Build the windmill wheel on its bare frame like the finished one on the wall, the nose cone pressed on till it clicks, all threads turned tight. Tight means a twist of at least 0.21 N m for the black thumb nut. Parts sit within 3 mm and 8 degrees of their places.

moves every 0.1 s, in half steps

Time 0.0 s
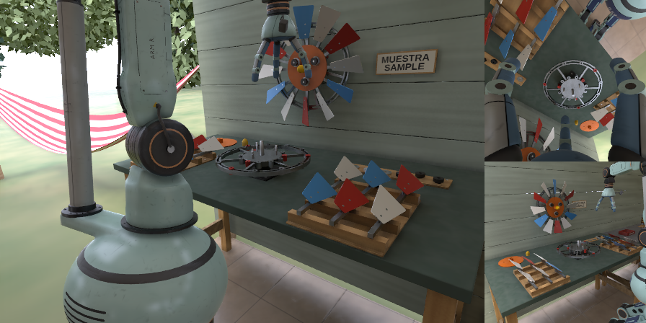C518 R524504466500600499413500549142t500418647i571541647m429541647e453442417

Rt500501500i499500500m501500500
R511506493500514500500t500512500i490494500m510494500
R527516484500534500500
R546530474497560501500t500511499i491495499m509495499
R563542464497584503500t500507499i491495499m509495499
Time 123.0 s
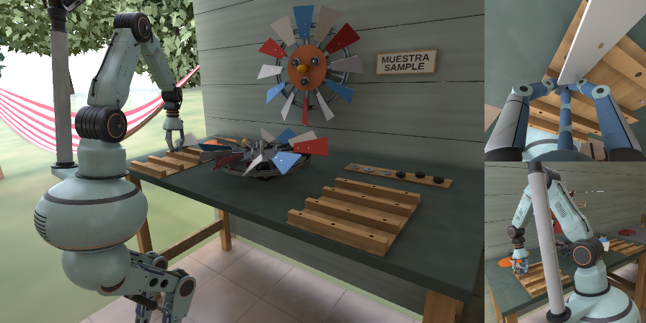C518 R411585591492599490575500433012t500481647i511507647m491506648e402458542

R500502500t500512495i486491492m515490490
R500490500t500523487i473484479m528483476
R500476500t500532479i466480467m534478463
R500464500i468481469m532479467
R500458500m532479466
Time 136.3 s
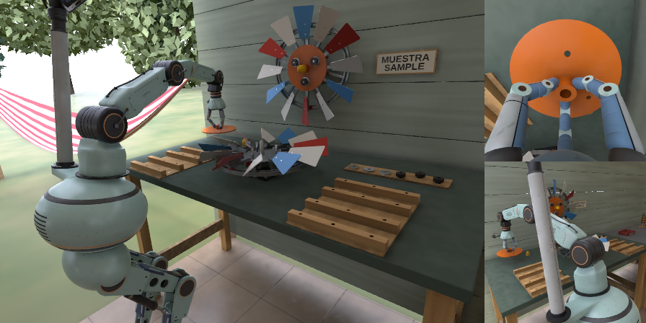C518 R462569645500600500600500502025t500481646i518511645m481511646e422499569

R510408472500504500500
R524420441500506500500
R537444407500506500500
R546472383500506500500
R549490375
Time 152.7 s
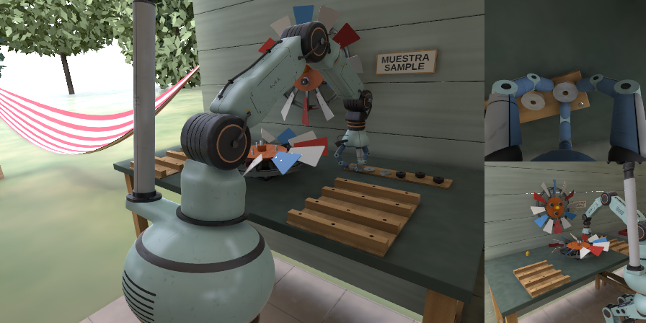C518 R597594511500600500504500600037t500473632i523513632m477513632e540486464

Rt500505500i496498500m504498500
Rt500498500i500500501m504498500
Rt500502498i494497497m506497497
Rt500508495i488493492m512493492
Rt500513493i482490488m516491488
Ri483491489
Rm515491490
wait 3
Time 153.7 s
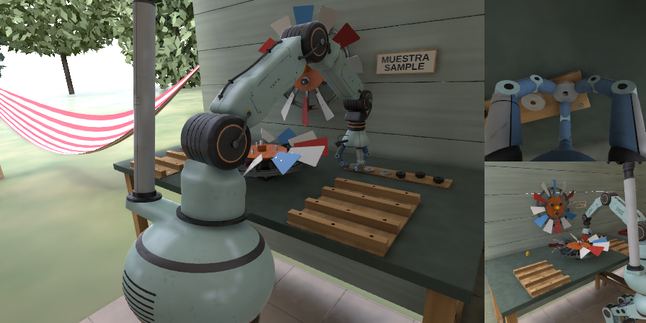C518 R597594511500600500503500600031t500476631i521512632m480511631e540486464

R500494500
R500484500
R500472500
R500464500
R500458500
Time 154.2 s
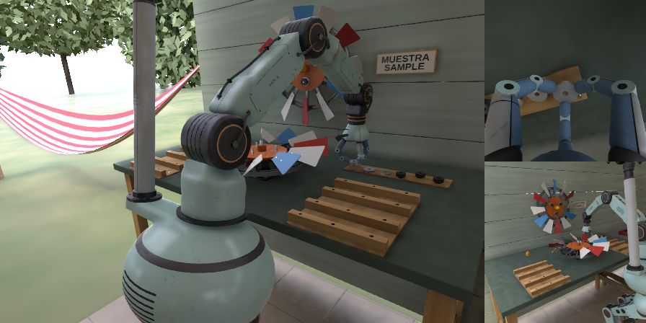C518 R597588511500600500503500600031t500476632i521512632m480511631e539483463

R500460500
R499472502
hold
R500500500
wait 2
Ri484490490
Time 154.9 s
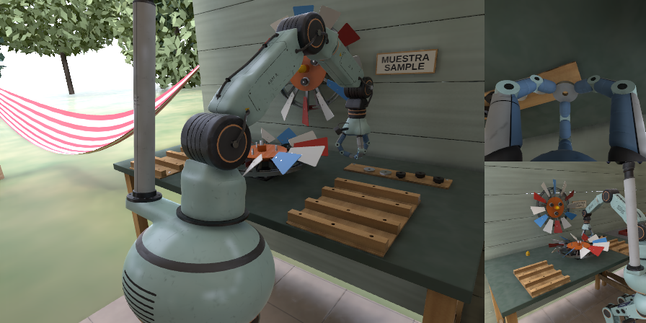C518 R597583511500600500504500600031t500476632i521512632m480511631e538481462

hold
hold
R500476500500502500500
R500448500500504500500
R498422499500506500500
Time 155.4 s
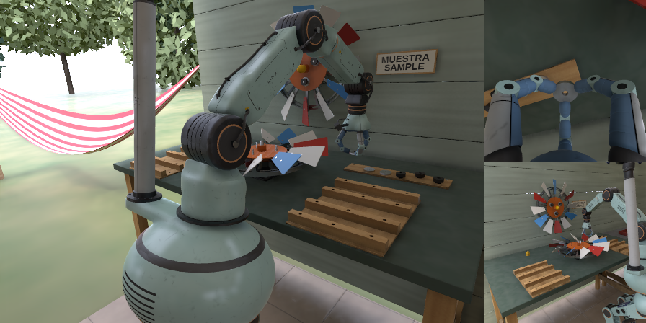C518 R597578511500600500505500600031t500476632i521511632m480511631e536479461

R491410501500510500500
R466410500500514500500
R436420500499520502500
R404450499499522502500
R384480497500524500500i484490488
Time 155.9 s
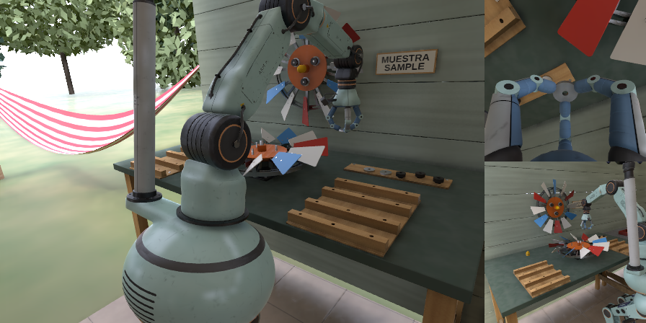C518 R584557511500600500520500598031t500476632i521511632m480511631e525465455

R375496496500524500500
R373500498499524502500
R372502499499524504500
R373502498499524502500
R371502497499524502500
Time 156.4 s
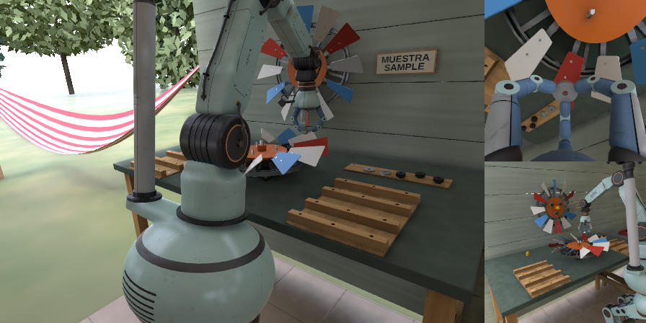C518 R553557510501600500540500592031t500476632i521511632m480511631e507453447

R373502498501522503500
R372502499501522503500
R372502499499524502500
R383500499499522502500
R398502498499518504500
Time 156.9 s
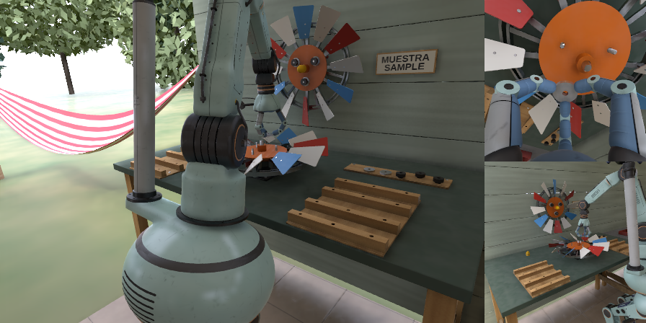C518 R515558510501600500560499580031t500476632i521511632m480511631e497447439

R422502499499514504500
R449500500501510503500
R474500501
hold
R499500502499500502500
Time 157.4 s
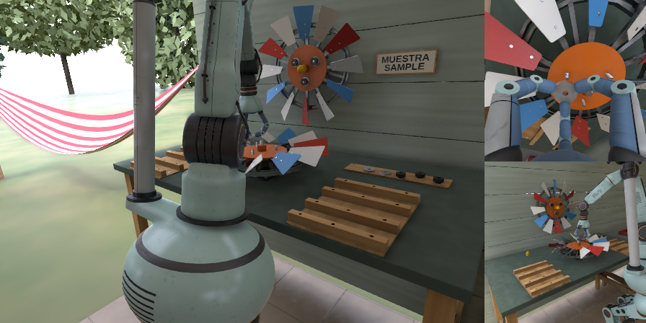C518 R503558509500600500566500575031t500476632i521511632m480511631e494447438

hold
hold
hold
hold
R504520501i484489488m514491491
R506540502
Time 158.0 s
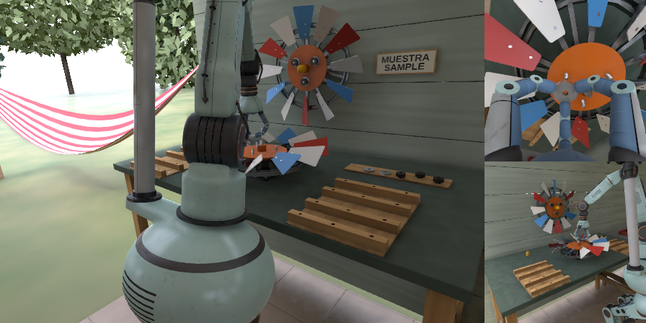C518 R503560510500600500566500575031t500476632i521511632m480511631e495447439

R505546504
R503542503
R502532501
R501520498
R501516498i483494489m515490489
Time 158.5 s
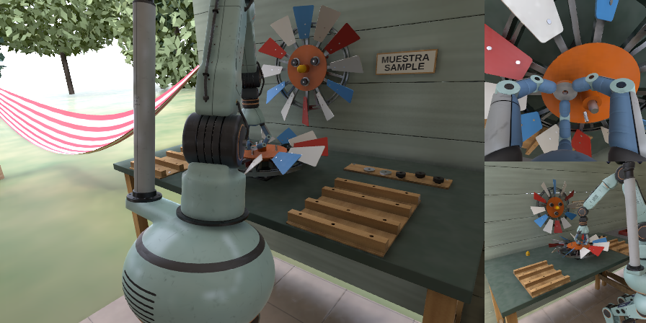C518 R504569510500600500566500575030t500476632i522507631m480511632e496449445

R502520501
R502522501
R501522498i482495489
R501514498
hold
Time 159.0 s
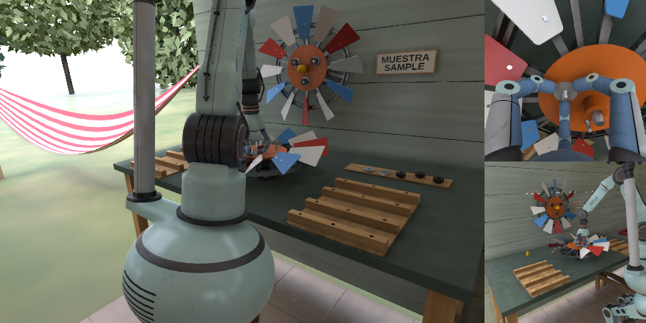C518 R504574510500600500566500575030t500476632i522508631m479510632e497451448

hold
R502502501t500506497i490498495m509495496
Rt500500501i499500500m501500500
Rt500498500i502501500m499502500
R500502500t500495500i504502500m497503500
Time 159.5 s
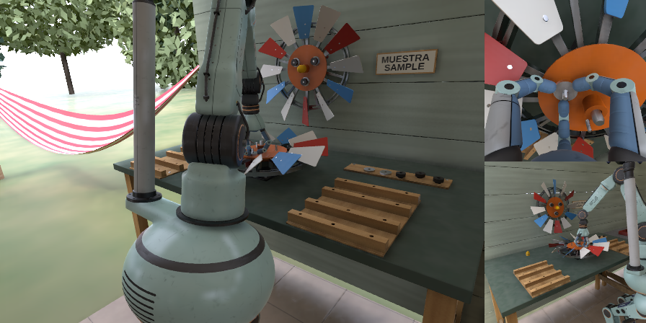C518 R504574510500600500566500575031t500476632i522508632m479509632e497451448

Rt500491501i507505500m493506501
R500496500i505506501
R500474500t500496500
R502450501i500503500m499502500
R507428498t500501500i500502500
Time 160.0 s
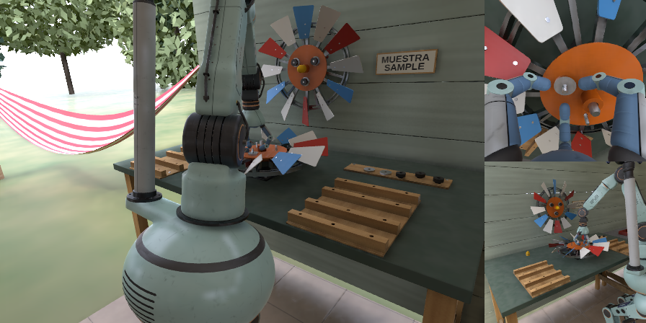C518 R504569510500600500566500575047t500468632i528514633m472515633e496449445

R522418498500496500500m500501500
R563440496500488500500i500501500
R607472493500480500500
R629492491498476499500t500499500
R634498490499474497500
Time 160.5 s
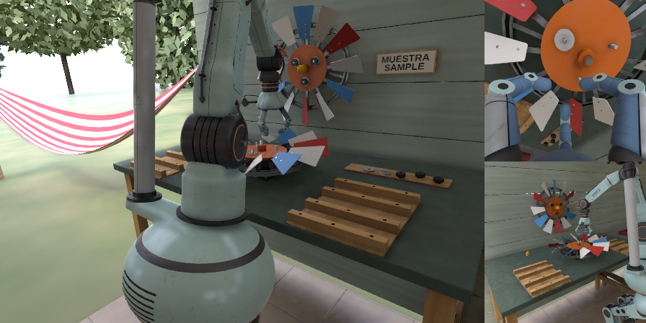C518 R524556509499600500556500583047t500469633i527515632m473516632e499448439

R632500489501474498500
R632500489501474498500
R634500490499474497500
R634502490500474496500
R632502489501476496500
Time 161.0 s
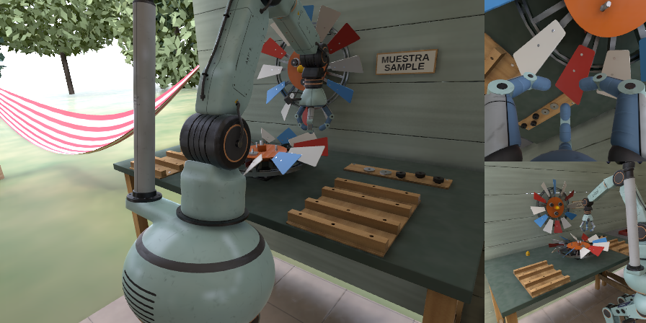C518 R560555506499600500534500594048t500468633i527515632m473516632e511454446

R632502489501476498500
R634502490499474497500
R628508490499476497500
R621524491501476498500
R605546492501480498500
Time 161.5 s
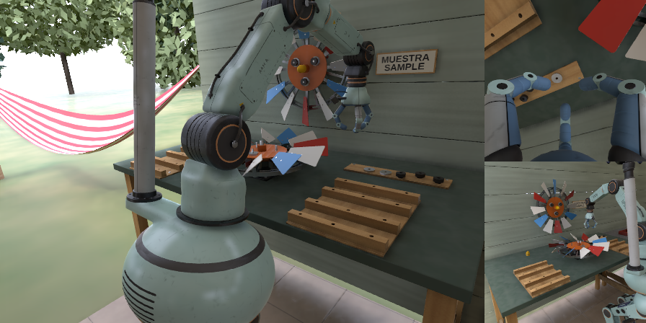C518 R595557503499600500512500599048t500468633i527515632m473516632e530467452

R579570493499486497500
R548586497501490498500
R523590500
R508588501
R502570501
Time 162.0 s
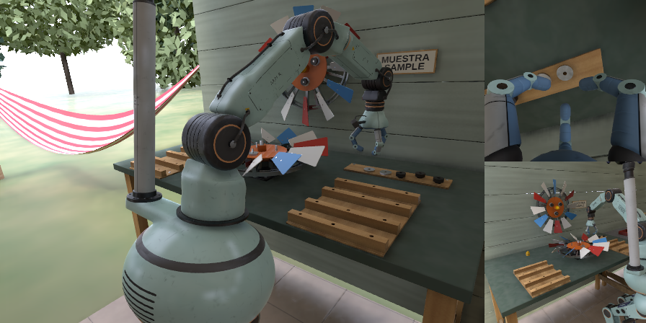C518 R607578502499600500503500600048t500468633i527515632m473516632e542481457

R498554499499500497500
R498528499
hold
R500500500
hold
hold
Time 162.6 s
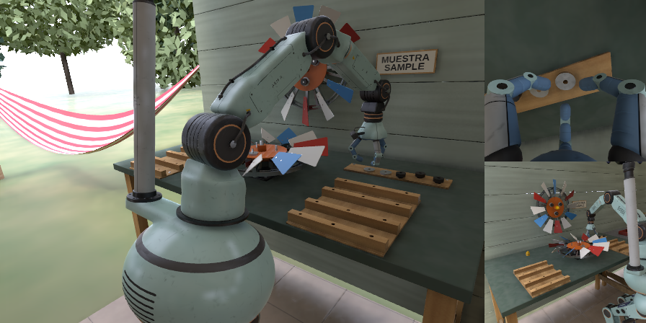C518 R607586502500600500503500600048t500468633i527515632m473516632e543484458

R500522500
R500540500
R499540502
R499530502t500505500i496498500m504498500
R500518500
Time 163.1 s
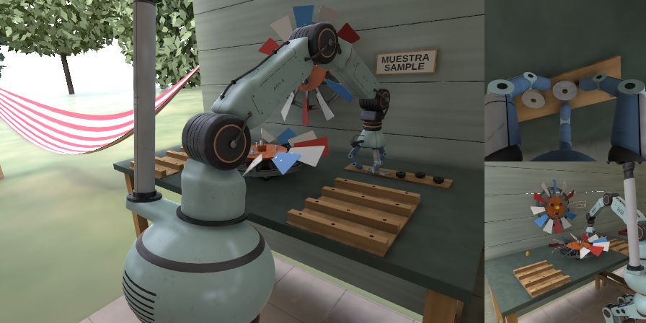C518 R607594502500600500503500600046t500468633i527515632m473516632e545488460

Ri496498500m504497500
Rt500506500i496498500m504498500
Ri496498500m504498500
Rm504498500
Rt500498500i499499500m504498500
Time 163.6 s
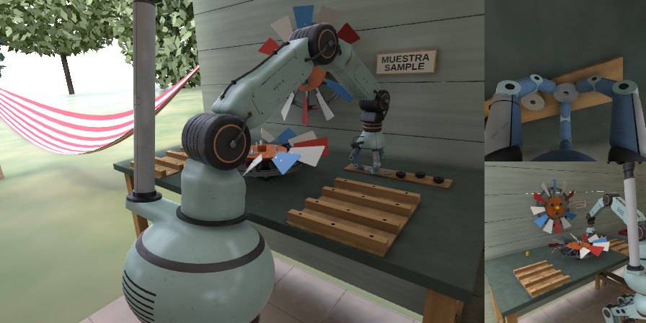C518 R607594502500600500503500600033t500476632i522512632m479512632e545488460

R500504500t500501499i497498498m503498498
Rt500506496i490494494m509494494
Rt500512494i484491490m515491490
Rt500512494i483491490m516491490
Ri484491490
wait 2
R500500500
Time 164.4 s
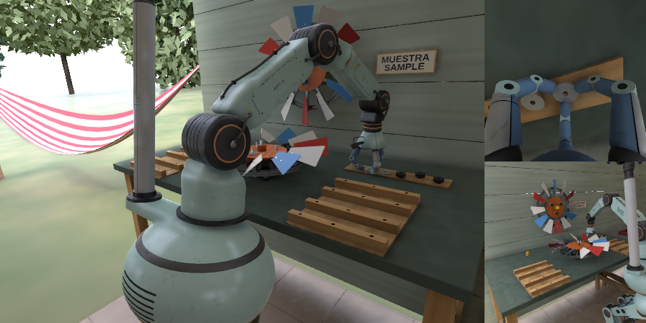C518 R607594502500600500503500600031t500476632i521511632m480511631e545488460

R500494500
R500484500
R500472500
R500464500
R500458500
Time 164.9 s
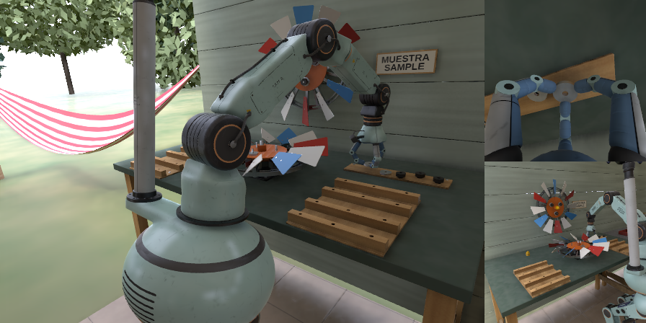C518 R607588502500600500503500600031t500476632i521511632m480511631e544485459

R500458500
R500472500
hold
hold
hold
hold
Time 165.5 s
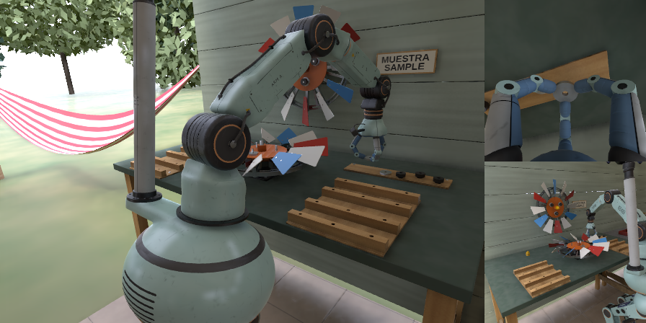C518 R607583502500600500503500600031t500476632i521511632m480511631e543483458

R500474500500502500500
R500444500500504500500
R497416501502508501500
R488402504500512500500
R456406514500516500500
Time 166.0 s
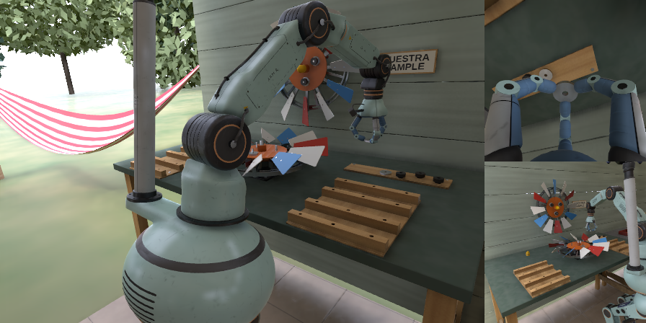C518 R605564502501600500511500599031t500476632i521511632m480511631e538476455

R422428526499520502500
R394460533499522502500
R379486538500524500500
R371498542500524500500
R367502542499522502500
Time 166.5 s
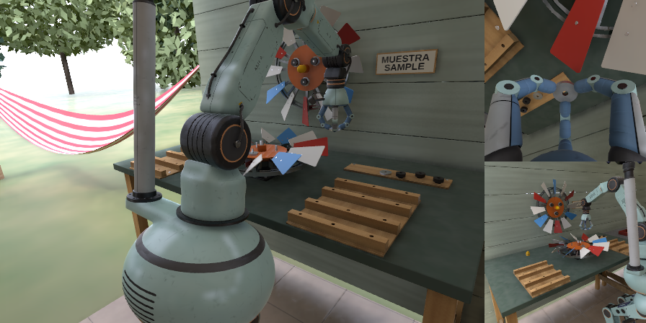C518 R574557512501600500532500595031t500476632i521511632m480511631e521462453

R368502540501522503500
R369502541501524503500
R369502541499524502500
R371502542499522502500
R371502542501522503500
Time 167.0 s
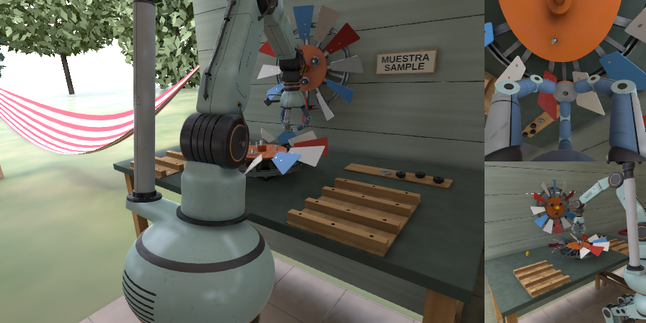C518 R539558523501600500551500586031t500476632i521511632m480511631e507456453

R371500542501524503500
R379500538501522503500
R393502535499520502500
R420502526499514502500t500512493i483491489m514491491
R444500518501510503500
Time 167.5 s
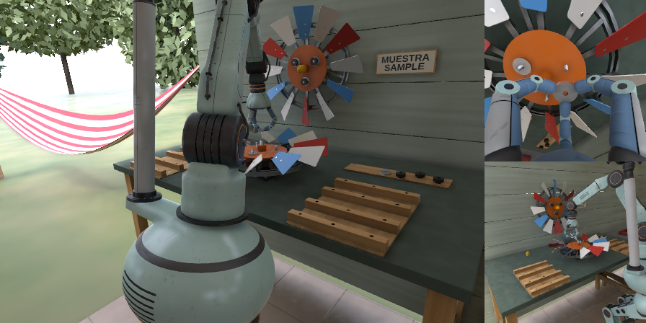C518 R511558532501600500565500576031t500476632i521511632m480511632e498455456

R473500509
R490500503
hold
hold
hold
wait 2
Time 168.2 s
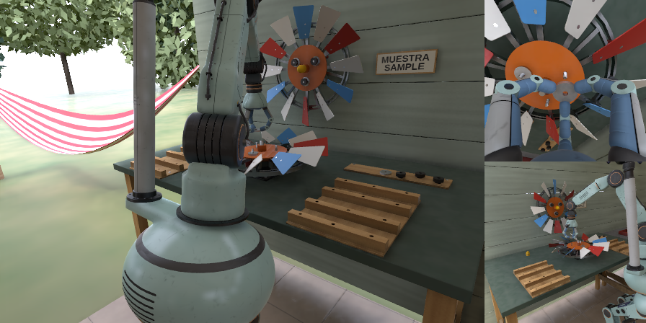C518 R509558533500600500566500575031t500476632i520511632m480511632e497455457

R502520501
R502540501
R503548499
R501544498
R500532500
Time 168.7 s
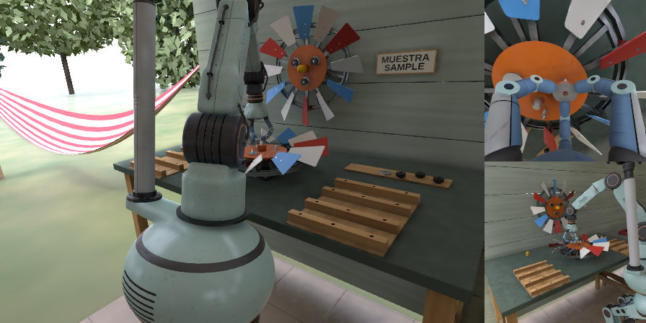C518 R509568533500600500566500575031t500476632i520511632m480511632e498458461

R500520500
R500516500
R500520500
R500528500t500510495i485490489m516491489
R503528499t500509497i487492493
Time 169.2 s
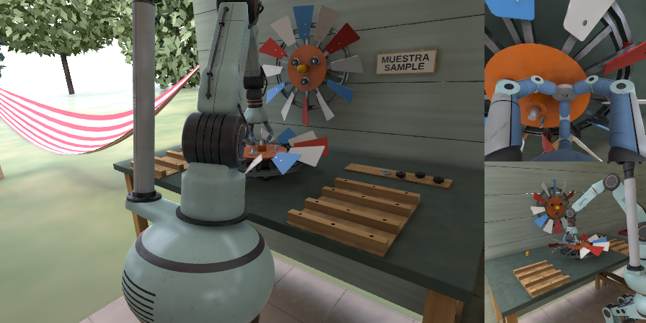C518 R509571533500600501566499575028t500478629i519509629m480510631e499459463

R503524497t500509496i486494493
hold
hold
hold
Rt500508497i488495494m512494493
R503502499t500503499i495498498m504498498
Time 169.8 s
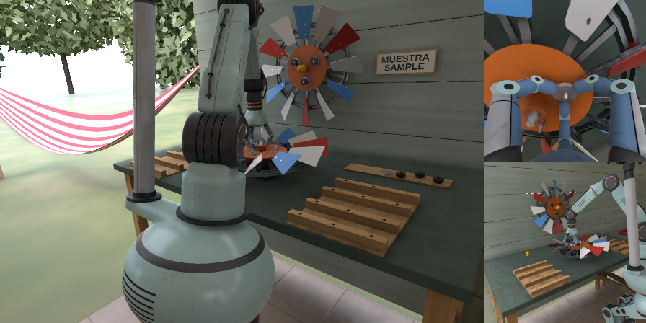C518 R509574533500600500566500575029t500477630i520509630m480510631e499460464

Rt500499500i501500500m499500500
Rt500497500i502501500m497502500
Rt500495500i504502500m495503500
R502496501t500493502i505505501m493505501
R500476500t500493501i505507501
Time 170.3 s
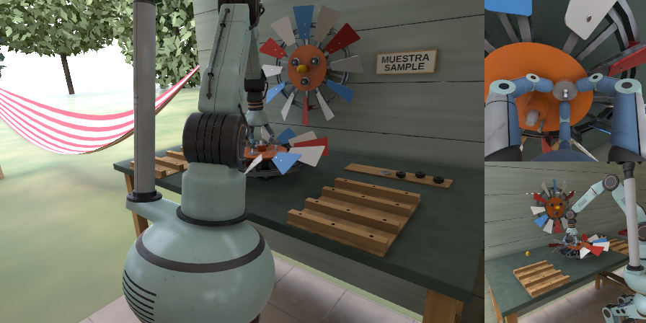C518 R509573533500600500566500575042t500470632i525512631m475514632e499460464

R500452500t500497501i503504502
R505428498m499501501
R520418492500498500500i501501501m499501501
R559442479498492499500
R598472466498486499500
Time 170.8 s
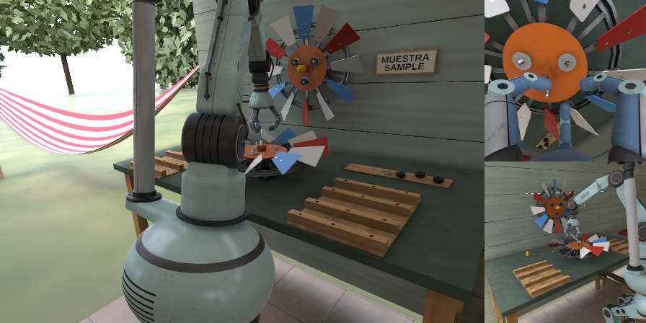C518 R518557530500600500563500577047t500469632i528516632m472516633e499455455

R619490457500484500500
R624496454500484500500
R624498454500484500500
R626500455499482497500
R621502455499484497500
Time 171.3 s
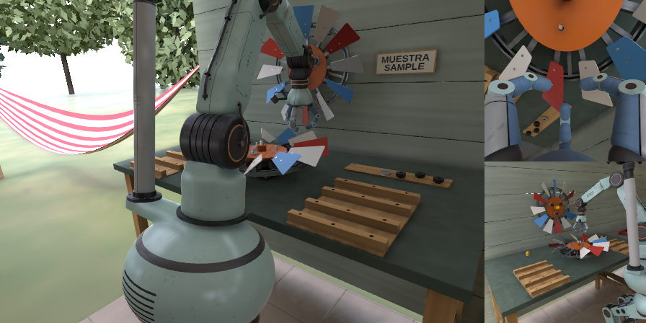C518 R548556519499600500552500586048t500469632i528516632m472516633e509455451

R624500454499484497500
R624500454499482497500
R621500455501482498500
R621500455501484498500
R624500454499484497500
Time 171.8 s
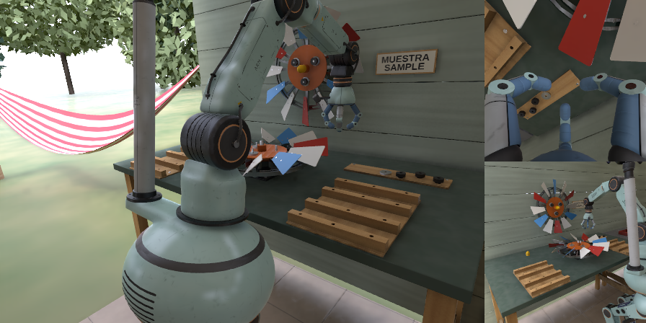C518 R584555505499600501536500593048t500469632i528516632m472516633e522461451

R621502455499484497500
R619506457499484497500
R611524460501484498500
R596546465501486498500
R569568476499492497500
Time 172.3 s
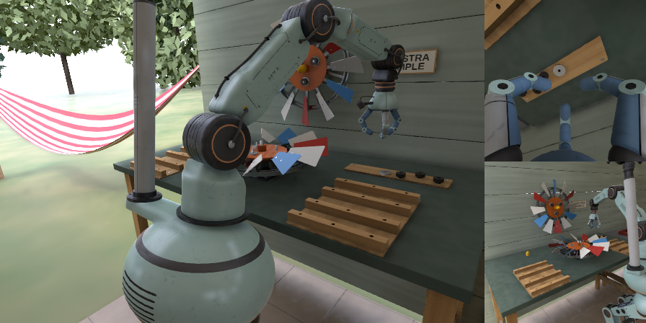C518 R613562494499600500523500597048t500469632i528516632m472516633e540475451

R544586484499494497500
R522590493
R508584496
R500568500
R497552501
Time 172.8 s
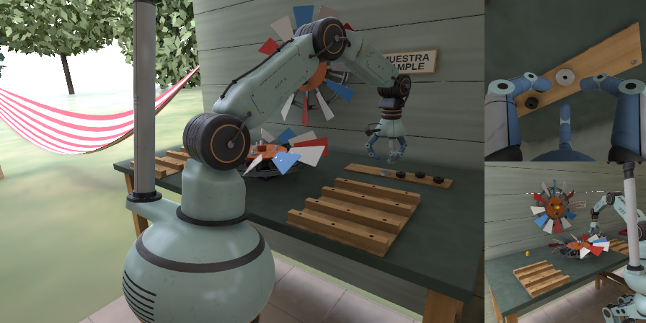C518 R618584492500600500520500598048t500469632i528516632m472516633e548486454

R497528501
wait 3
R500500500
hold
hold
R501520498
R501540498
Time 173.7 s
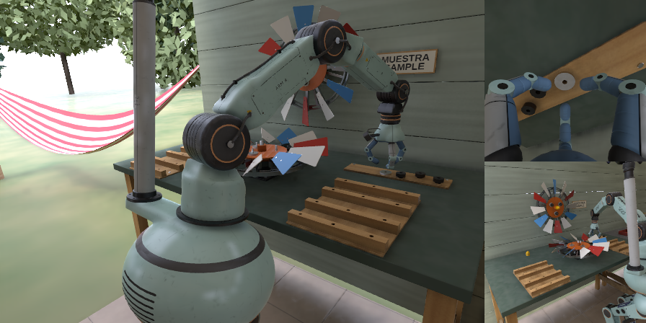C518 R618586492500600500521500598048t500469632i528516632m472516633e549488454

R501542498
R498532499t500504500i495497500m504498500
R498516499
Rm504497500
R500504500t500506500i496498500m504498500
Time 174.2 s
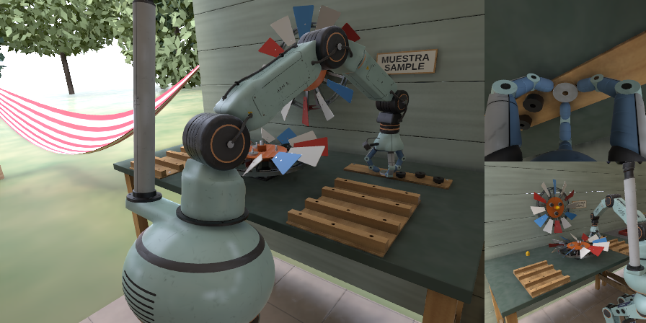C518 R618594492500600500521500598040t500472632i524514632m476514632e550491455

Ri496498500m504498500
Rm504498500
Rt500498500i500500501m504498500
Rt500502498i494497497m506497497
Rt500508496i488493493m512493493
